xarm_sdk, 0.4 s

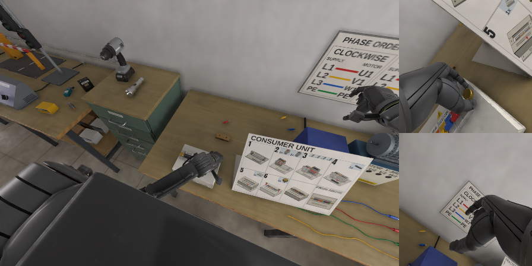R 584 -275 1192, 46 0 -89, 89 0 46, 42, tips 13 2 104, 13 77 105, 5 37 63, -8 34 56, -18 33 50. L 396 53 855, 0 0 -100, -95 30 0, 16, tips 13 -19 104, 13 -60 105, 6 -36 62, -8 -34 55, -18 -33 50. Base. Head 22 55. Camera 120 26 1507, 53 22 -82, 37 -93 0
right.set_servo_cartesian([583.6, -274.6, 1192.2, 152.3, -0.2, 90.1])
right.set_gripper_position(443)
right.move_thumb(12.9, 2.1, 104.3)
right.move_index(12.8, 76.7, 104.9)
right.move_middle(5.2, 36.8, 62.7)
right.move_ring(-7.9, 33.5, 55.8)
right.move_little(-18.1, 33.0, 50.5)
left.set_servo_cartesian([396.3, 52.7, 855.2, -179.8, -0.1, -107.5])
left.set_gripper_position(173)
left.move_thumb(12.7, -19.0, 104.4)
left.move_index(12.5, -59.6, 105.3)
left.move_middle(5.7, -36.3, 61.6)
left.move_ring(-8.3, -33.6, 55.4)
left.move_little(-18.1, -32.9, 49.6)
base.move(0.0, 0.0, 0.0)
head.move(21.9, 55.0)

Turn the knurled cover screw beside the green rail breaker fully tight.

right.set_servo_cartesian([583.6, -274.7, 1192.2, 152.3, -0.2, 90.1])
right.set_gripper_position(439)
right.move_thumb(12.9, 2.7, 104.8)
right.move_middle(5.2, 36.8, 62.8)
right.move_ring(-7.9, 33.5, 55.9)
right.move_little(-18.0, 33.0, 50.6)
left.set_servo_cartesian([397.1, 61.8, 890.2, -176.0, -0.4, -107.0])
left.set_gripper_position(171)
left.move_thumb(13.1, -18.5, 104.4)
left.move_index(12.2, -59.6, 105.2)
left.move_middle(5.6, -36.4, 61.9)
left.move_ring(-8.3, -33.6, 54.9)
left.move_little(-17.3, -33.2, 49.0)
base.move(0.0, 0.1, 0.0)
